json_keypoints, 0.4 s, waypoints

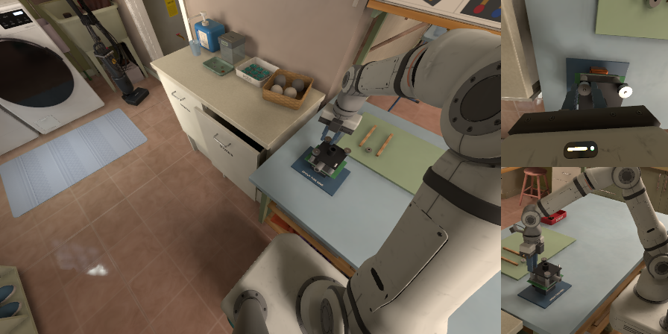R 480 291 127, 0 0 -100, 16 -99 0, 24. Base. Camera -27 197 626, 38 37 -85, 69 -72 0
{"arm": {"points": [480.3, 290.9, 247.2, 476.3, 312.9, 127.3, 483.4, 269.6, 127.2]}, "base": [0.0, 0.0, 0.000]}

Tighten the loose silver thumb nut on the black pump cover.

{"arm": {"points": [481.2, 291.5, 246.9, 494.7, 304.8, 126.8, 466.1, 277.7, 127.1]}, "base": [0.1, 0.0, 0.000]}
